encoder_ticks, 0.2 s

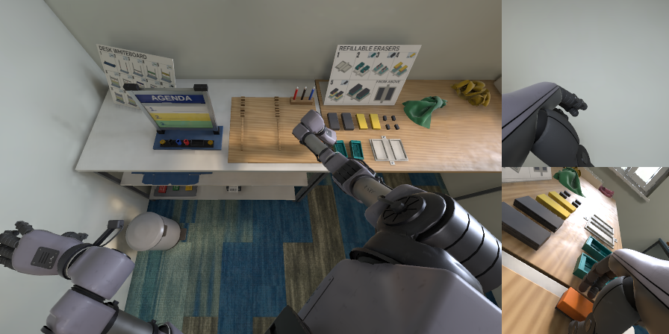R joints 11 33 53 1 -92 125, 299 -660 35, -3 -2 -100, -77 -64 4, 41, tips 15 19 124, 23 75 126, 5 74 126, -11 40 66, -27 37 59. L joints 9 4 132 149 66 -149, 560 273 397, 65 28 -71, -56 -45 -69, 96, tips 15 12 123, 26 -105 124, 5 -106 125, -16 -106 122, -40 -102 103. Torso joints 579. Base. Camera 202 -42 869, 29 -28 -92, -70 -71 0
2173,2422,2650,2064,1007,3474,41,15,19,124,23,75,126,5,74,126,-11,40,66,-27,37,59,2147,2098,3548,3741,2801,352,96,15,12,123,26,-105,124,5,-106,125,-16,-106,122,-40,-102,103,579,0,0,2048

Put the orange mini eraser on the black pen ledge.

2173,2421,2650,2062,1008,3475,41,15,19,124,23,75,126,5,74,125,-11,40,66,-27,37,59,2147,2098,3548,3741,2801,352,96,15,12,123,26,-105,124,5,-106,125,-16,-106,122,-40,-102,103,579,0,0,2048
